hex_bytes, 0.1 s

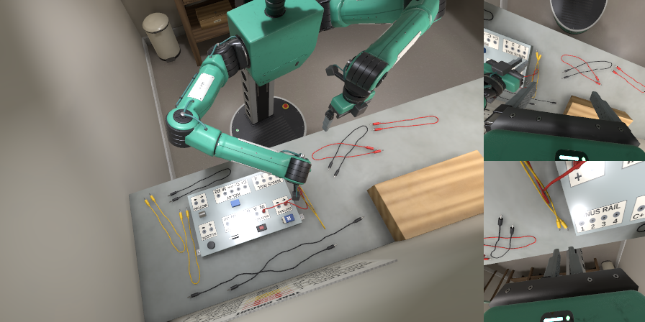R 104 886 341, 2 91 41, -98 9 -16, 18. L 255 687 422, 0 100 0, 89 0 46, 110. Base. Camera 1033, -9 92 39, 100 10 0

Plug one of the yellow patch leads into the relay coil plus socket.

8357B78C57DB7AA840D6F800800800800800800000800800800
